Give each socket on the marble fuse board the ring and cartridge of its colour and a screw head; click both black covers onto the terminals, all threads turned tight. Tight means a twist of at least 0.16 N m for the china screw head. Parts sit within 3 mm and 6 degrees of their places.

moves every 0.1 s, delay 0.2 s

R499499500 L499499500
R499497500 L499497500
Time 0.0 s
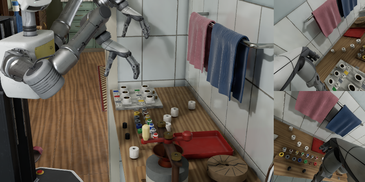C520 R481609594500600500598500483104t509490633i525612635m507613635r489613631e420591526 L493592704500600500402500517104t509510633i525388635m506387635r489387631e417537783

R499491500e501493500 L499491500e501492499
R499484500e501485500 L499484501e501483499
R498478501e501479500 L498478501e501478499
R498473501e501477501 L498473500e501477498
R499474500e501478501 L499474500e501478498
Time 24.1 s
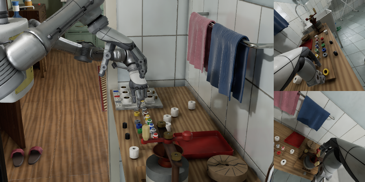C520 R485581511500600500600500496104t509490633i525612635m507613635r489613631e416560444 L496658637500600501459499591022t514476634i517422635m507453580r489457571e425619720

L499509500
L499504500
hold
hold
L499500501t500499500i499500500
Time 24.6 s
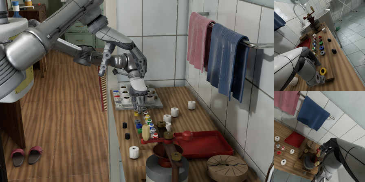C520 R485581511500600500600500496104t509490633i525612635m507613635r489613631e415560444 L496665636500600500460500592022t514476634i517422635m507453580r489457571e424622718

L498504501t501496500i500503500
L498508501t501495500i500505500
L499507500t501495500i500505500
L499505500t501496500i500505500
Lt501496500i500505500
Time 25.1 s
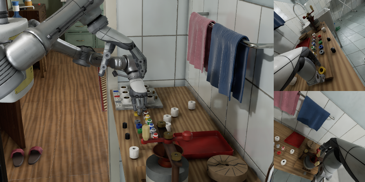C520 R485581511500600500600500496104t509490633i525612635m507613635r489613631e415560444 L496668636500600500460500592016t515472634i517426635m507453580r489457571e423623718

L499500501t501496500i500505500
Lt500501500i500501500
Lt500496499i500505499r500500499
Lt501491497i501509497m500500497r500500497
Lt501488497i502511497
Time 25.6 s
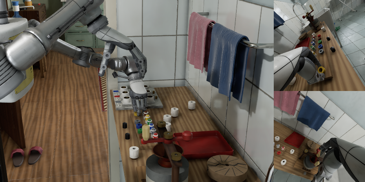C520 R485581511500600500600500496104t509490633i525612635m507613635r489613631e415560444 L496669636500600500460500592012t515470634i517430636m507453580r489457571e423624718

L499498500t501489497m500500496r500500497
L499489500t501489497i501511497m500500497r500500497
L500479501t501489497m500500497r500500497
L500472502500498500500t501489497m500500497r500500497
L501470506500496500500t501489497m500500497r500499497e504489504
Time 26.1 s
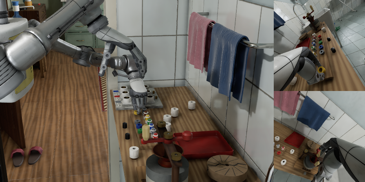C520 R485581511500600500600500496104t509490633i525612635m507613635r489613631e415560444 L496666636500600500460500592010t516468634i517431635m507453575r489457566e423623718

L506475518500491500500t501489497m500500497r500499497e498490507
L511481529500486500500t501489497m500500497r500499497
L512489537500483500500t501489497m500500497r500499498
L513495539500482500500t501489497m500499498r500499499
L513498537500482500500t500489497m500499498r500498499
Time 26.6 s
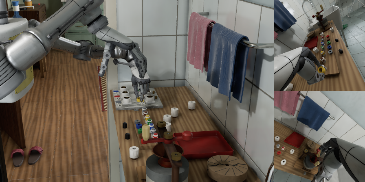C520 R485581511500600500600500496104t509490633i525612635m507613635r489613631e415561444 L500653645500600500445500584010t516468634i516431635m507453570r489455561e422617722

L513499537500482500500t500489497
L513500538501481500500t500489497
L514501538501481500500t500489497
L513504537500483499500t500489497
L512507534501486499500t500489497
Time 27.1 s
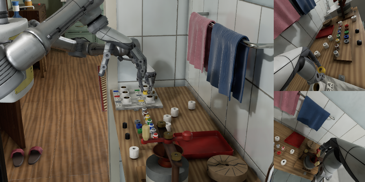C520 R485581511500600500600500496104t509490633i525612635m507613635r489613631e415561444 L508653667499600500420500559010t516468634i516431635m507452568r489453560e415614728

L508512524501490500500t500489497
L504515512501494500500t500489497
L501514504t500489497
L499510501t500489498
L498505500500500499500t500489498
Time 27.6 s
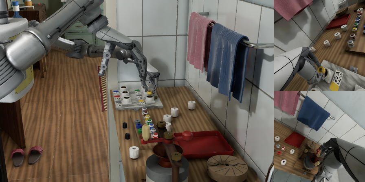C520 R485581512500600500600500496104t509490633i525612635m507613635r489613631e415561444 L513659680499600500409499542010t516468634i516431635m507452567r489453560e411616729

Lt500489497
L499499499t500489497
Lt500489497
Lt500489497i502511497
Lt500489497
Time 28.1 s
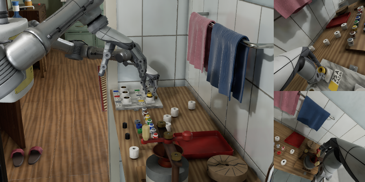C520 R485581512500600500600500496104t509490633i525612635m507613635r489613631e415561444 L513661680500600500409500542010t516468634i516431635m507452567r489453560e410617728

L499500500t500489497
L499502500t500489497
L499504500t499489497
L499504500t499489497
L499503500t499489497
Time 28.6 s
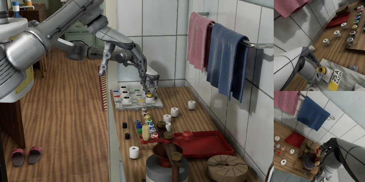C520 R485581512500600500600500496104t509490633i525612635m507613635r489613631e415561444 L513662680500600500409500542010t516468634i517431635m507452567r489453560e410618728

Lt499489497
Lt499489497
Lt499489497
Lt499489497
Lt500494499i501506499
L499500500t500499500i500500501
Lt500501500i500499500
hold
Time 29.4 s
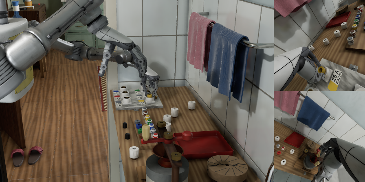C520 R485581511500600500600500496104t509490633i525612635m507613635r489613631e416561444 L513663680500600500409500542011t515468634i517431635m507452567r489453560e410618728

Lt500501499i500499499
Lt500501500
Lt499505500i500495500m500500501
Lt499506500i500493500m500501506r500502505
Lm500502508r500503507
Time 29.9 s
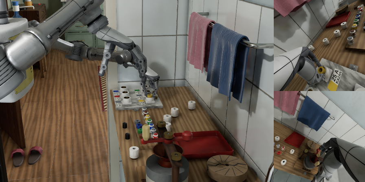C520 R485581512500600500600500496104t509490633i525612635m507613635r489613631e416561444 L513663680500600500409500542014t515470634i517429635m507452567r489453560e410619728

Li500498500m500501508r500503507
L499493499m499500506r500501506
L499484497
L497479490500501500500m500500502
L493480479500502500500m500500502r500500501
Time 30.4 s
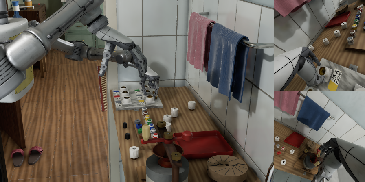C520 R485581512500600500600500496104t509490633i525612635m507613635r489613631e415561444 L513662680500600500409500542022t514476634i517422635m507453577r489457569e410618728

L491484466500504500500
L489491456500505500500
L488496451500505501500
L488498450500506500500
L487499450500506500500i499500500
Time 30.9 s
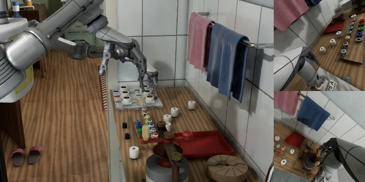C520 R485581512500600500600500496104t509490633i525612635m507613635r489613631e415561444 L509654666500600500412500547022t514476634i517422635m507453580r489457571e415618726

L487499450499506500500
L487499450499506500500
L487499451500506500500
L488500451500506500500
L488504453499506500500
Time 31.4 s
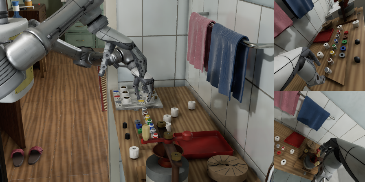C520 R485581511500600500600500496104t509490633i525612635m507613635r489613631e416560444 L503653638500600500417500556022t514476634i516422635m507453580r489457571e425625716

L489508460499504500500
L492513471500503500500
L495517483
L497519494499501500500
L498517500
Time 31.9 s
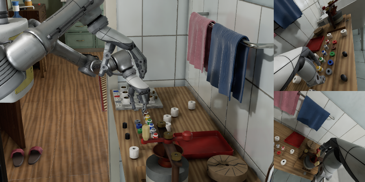C520 R485581511500600500600500496104t509490633i525612635m507613635r489613631e416560444 L498657615500600501423500563022t514476634i516422635m507453580r489457571e433633702

L499512501
L499507501
hold
hold
hold
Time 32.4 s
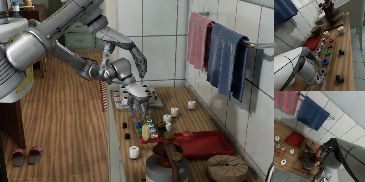C520 R485581511500600500600500496104t509490633i525612635m507613635r489613631e415560444 L497665613500600500423500564022t514476634i516422635m507453580r489457571e430637701

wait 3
L500499501
hold
L499499501
hold
L499500501t500499500i500501500
L499505501t501496500i500505500
L498509501
L498508501t501496500i500505500
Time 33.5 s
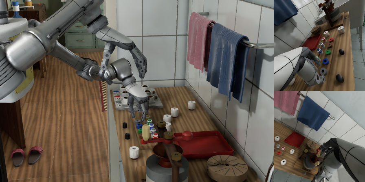C520 R485581511500600500600500496104t509490633i525612635m507613635r489613631e415561444 L497665613500600500423500564022t514476634i516422635m507453580r489457571e430637701

L499505501t501497500i500505500
Lt500497500i500505500
L499500500t500497500i500505500
Lt500497500i500505500
Li500503499
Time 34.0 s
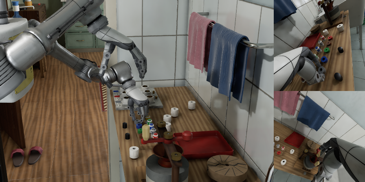C520 R485581511500600500600500496104t509490633i525612635m507613635r489613631e415561444 L497669613500600500423500564013t515471634i516430636m507453580r489457571e429638701

Lt500493498i501507497m500500497r500500498
Lt501489497i502511496r500500497
L499498501t501489497m500500496r500500497
L499491501t501489497m500500497r500500497
L499482501t501489497m500500497r500500497
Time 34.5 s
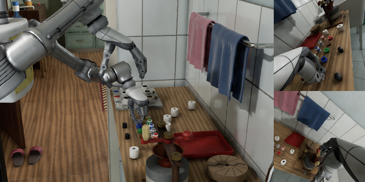C520 R485581511500600500600500496104t509490633i525612635m507613635r489613631e415561444 L497669613500600500423500564011t515470634i517432635m507453578r489457569e429638701

L500474502500499500500t501489497m500500497r500500497
L500470507501497500500t501489498m500500497r500499497
L502473519500494500500t501489498m500500497r500499497
L504479532500491500500t501489497m500500497r500499497
L506487543500489500500t501489497m500500497
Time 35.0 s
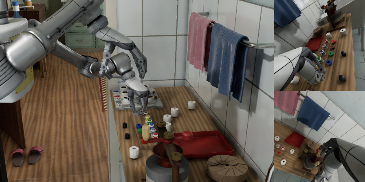C520 R485581511500600500600500496104t509490633i525612635m507613635r489613631e415561444 L497657616500600500421500561010t515469634i517432635m507453573r489456564e432634702

L507494549500488501500t501489497m500499497r500499498
L507498552500488500500
L507499552500489500500
L507499551501490500500t501489497m500499499r500499499
L507499552501490500500
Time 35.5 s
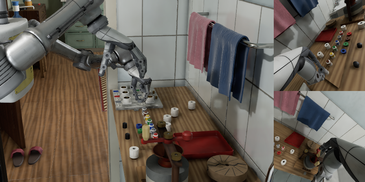C520 R485581511500600500600500496104t509490633i525612635m507613635r489613631e415561444 L501652641500600500410500543011t515469634i517432635m507452568r489455561e424628714

L507499552500491500500
L507500551500493500500
L507500551501495499500
L507499551501496499500
L507499551
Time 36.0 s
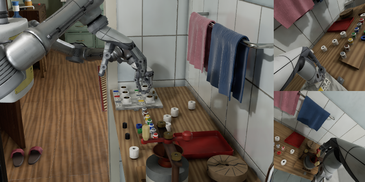C520 R485581511500600500600500496104t509490633i525612635m507613635r489613631e415561444 L506653669500600500404500529011t515469634i517432635m507451568r489454560e412621726

L507501550
L506504545
L505508537
L503512524
L500514511
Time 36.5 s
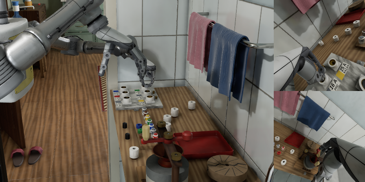C520 R485581512500600500600500496104t509490633i525612635m507613635r489613631e415561444 L510654695500600500404500526011t515469634i517432635m507451568r489454560e403612733

L499512503
L499509500
hold
hold
L499499500
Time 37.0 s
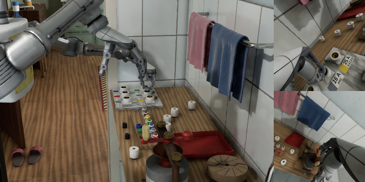C520 R485581512500600500600500496104t509490633i525612635m507613635r489613631e415561444 L510661700500600500404500526011t515469634i517432635m507451568r489454560e402614733

hold
hold
hold
L499499499
L499499498
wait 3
L499500500
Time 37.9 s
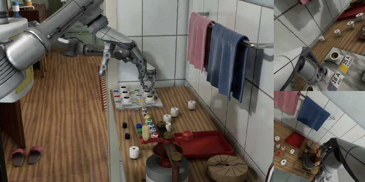C520 R485581512500600500600500496104t509490633i525612635m507613635r489613631e416561444 L510661700500600500403500526011t515469634i517432635m507451568r489454560e402614733

L499502500
L498504500
L498504500
L499503500
hold
Li501509498
